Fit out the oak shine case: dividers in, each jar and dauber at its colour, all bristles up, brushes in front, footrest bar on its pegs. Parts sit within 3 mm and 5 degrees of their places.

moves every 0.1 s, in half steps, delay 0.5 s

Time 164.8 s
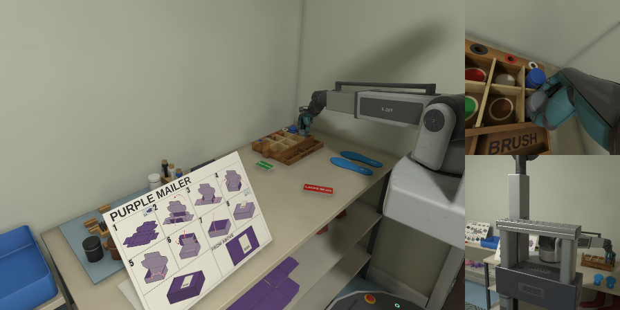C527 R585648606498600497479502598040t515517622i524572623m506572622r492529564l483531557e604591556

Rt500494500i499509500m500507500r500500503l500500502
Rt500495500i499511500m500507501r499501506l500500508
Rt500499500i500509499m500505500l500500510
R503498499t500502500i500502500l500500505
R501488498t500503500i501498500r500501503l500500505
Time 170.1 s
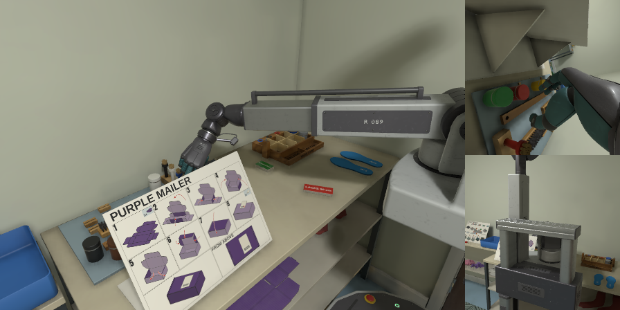C527 R458629462461591509475499403054t515513622i524582623m506582623r492531578l482532570e509577476

R503506499
hold
hold
hold
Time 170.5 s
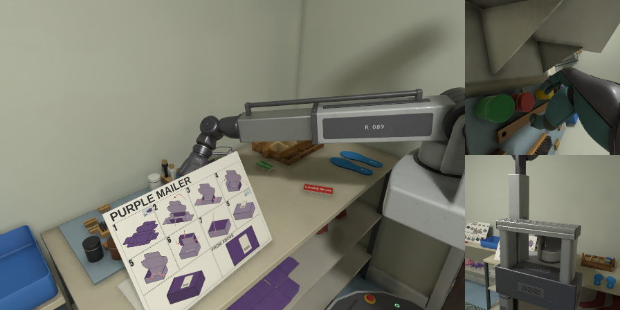C527 R457637455460591508482501402054t515513622i524582623m506582623r492531578l482532570e505585470

hold
hold
R504498502
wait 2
R503500499
hold
R503504499t500498500i500501500m500501500
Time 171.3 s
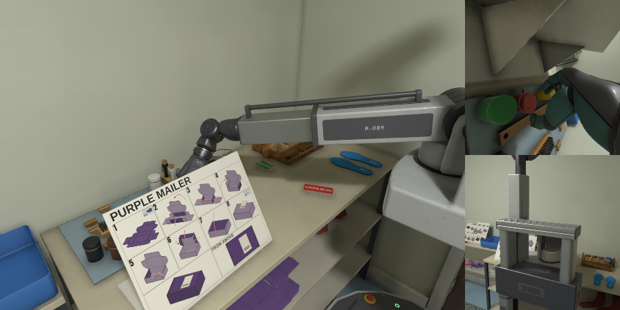C527 R457639455460591508482500402054t515513622i524582623m506582623r492531578l482532570e505586469

R500512500
R500524500m500501500
R500532500
R500532500
R503526499498500499500
R503516499
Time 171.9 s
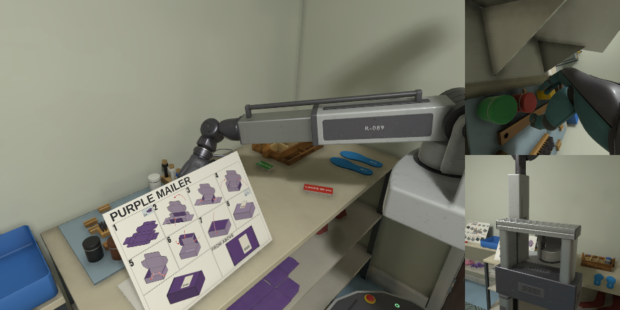C527 R457639455460591508482500402054t515513622i524582623m506582623r492531578l482532570e505587469

R503506499
hold
hold
R502500501
